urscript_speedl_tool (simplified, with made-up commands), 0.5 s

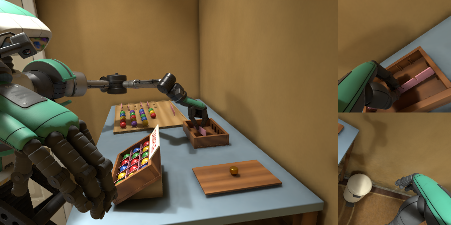R -136 161 247, 0 100 0, 98 0 -19, 96, tips 15 -12 123, 21 106 124, 4 106 125, -13 107 122, -28 104 102. L 105 330 916, 8 100 0, -97 8 -22, 0, tips 14 -43 123, 22 -53 125, 8 -54 124, -10 -41 59, -21 -40 53. Base. Camera 377, -1 28 96, 100 5 0

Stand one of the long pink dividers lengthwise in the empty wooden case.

right: speedl(in_tool([0.000, 0.000, 0.000, 0.00, 0.00, 0.00]), a=5)
right: rq_move(0)
right: set_thumb([0.000, 0.000, 0.000])
right: set_index([0.000, 0.000, 0.000])
right: set_middle([0.000, 0.000, 0.000])
right: set_ring([0.000, 0.000, 0.000])
right: set_little([0.000, 0.000, 0.000])
left: speedl(in_tool([0.001, 0.001, 0.011, 0.01, -0.07, 0.02]), a=5)
left: rq_move(255)
left: set_thumb([0.000, 0.000, 0.000])
left: set_index([0.001, -0.003, 0.001])
left: set_middle([0.000, 0.002, -0.001])
left: set_ring([-0.002, -0.003, -0.004])
left: set_little([-0.001, -0.002, -0.005])
set_base([0.000, 0.000, 0.000])
